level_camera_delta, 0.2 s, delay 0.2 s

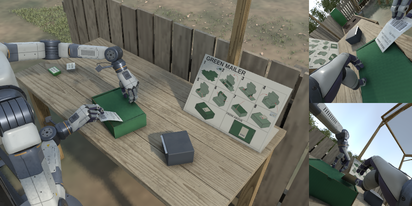R -244 820 911, 70 50 51, 41 -87 29, 17, tips 14 30 124, 23 61 125, 6 61 126, -10 40 66, -22 40 59. L -132 866 1079, 1 100 0, -67 1 74, 33, tips 14 -23 124, 24 -71 125, 6 -71 125, -10 -40 66, -22 -39 60. Base. Camera 956, 0 64 77, 100 1 0

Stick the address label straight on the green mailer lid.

R502501503500500500499t501502501i500500500m501500500r500500500l501499501 L499508503500500501504t497503500i500500500m501498501r500500500l500500500
